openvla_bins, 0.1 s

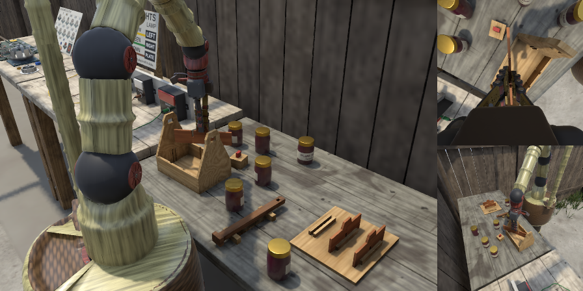R -57 -66 1352, 6 87 48, -22 48 -85, 5. Camera 767, -5 -87 -49

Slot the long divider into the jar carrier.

121 137 126 128 128 128 1
